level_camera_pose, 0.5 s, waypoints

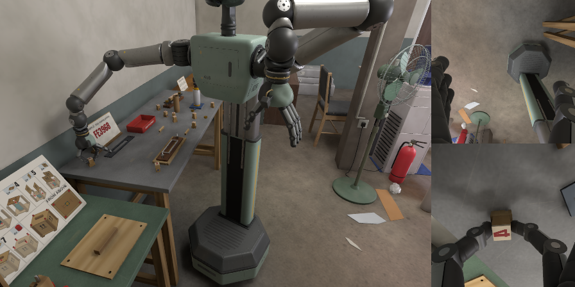R -658 719 1081, -1 100 1, 67 0 74, 18, tips 0 -20 144, 23 103 129, 0 15 146, -23 102 129. L 157 326 631, 0 100 -1, -84 0 55, 126, tips 0 76 145, 23 -74 147, 0 -74 147, -23 -74 147. Base. Camera 757, 0 50 87, 100 0 0
R335680520499600501567500574018t500500500i500500500m500500500r500500500 L539582408500600499416500555126t500500500i500500500m500500500r500500500 B500500500

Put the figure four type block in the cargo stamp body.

R335670520499600501567500574000t500528486i500487511m500461475r500487510
